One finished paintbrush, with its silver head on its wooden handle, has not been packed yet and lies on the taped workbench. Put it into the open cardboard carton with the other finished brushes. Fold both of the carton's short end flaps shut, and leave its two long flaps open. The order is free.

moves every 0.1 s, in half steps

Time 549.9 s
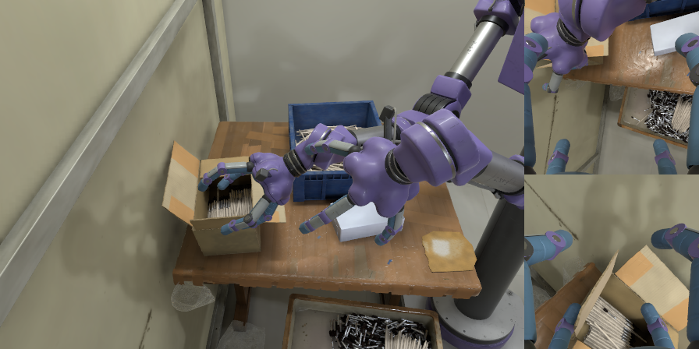C542 R467674420415551488489505599135t500423679i578500679m500578679r422500678 L532642392468580550575489565195t500610679i610500679m500390679r390500679

R482484564510526486500
R480500565509526484500
R479516567509526484500
R481528563506526485500
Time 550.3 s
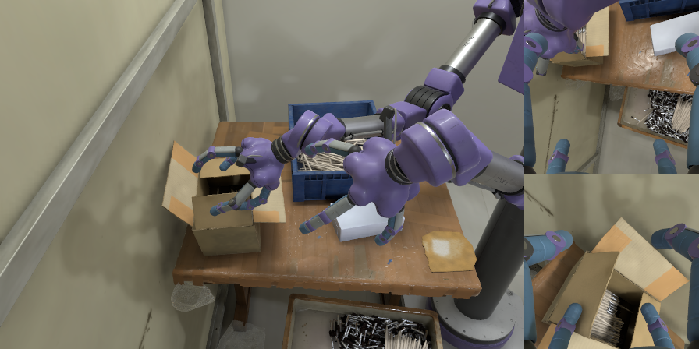C542 R463674435421560507508500600135t500423679i578500679m500578679r422499678 L532642392468580550575489565195t500610679i610500679m500390679r390500679

R484544558506526485500
R485546546504522485500
R490540530503516488500
R493528519502510492500
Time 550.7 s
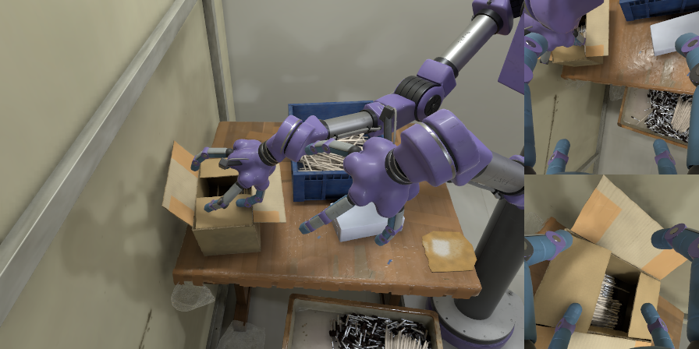C542 R461683445429567521523495597135t500423679i578500679m500578679r423499678 L532642392468580550575489565195t500610679i610500679m500390679r390500679

R497520510502506494500
R496512505501504496500
R499510502501504498500
R498508499
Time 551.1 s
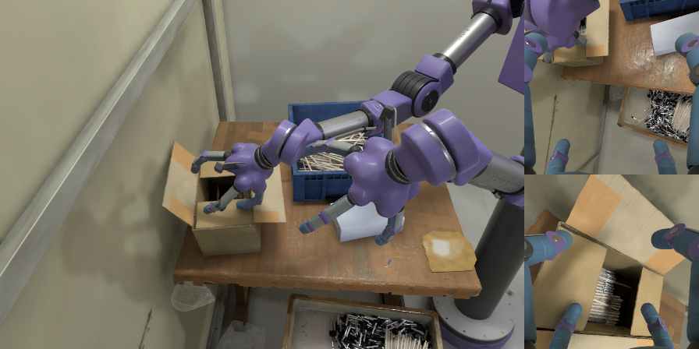C542 R460686447432569524527493596135t500423679i578500679m500578679r423499678 L532642392468580550575489565195t500610679i610500679m500390679r390500679

R498506499499502498500
R499492502
R503468503
R515446506
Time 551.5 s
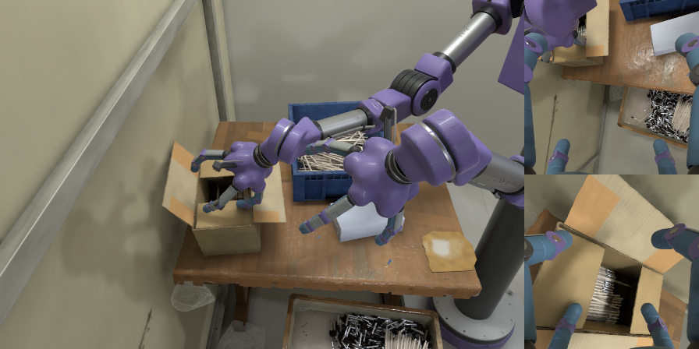C542 R460684447433570524528494596135t500423679i578500679m500578679r423500678 L532642392468580550575489565195t500610679i610500679m500390679r390500679

R530434512
R547426519
R560422525
R557430526
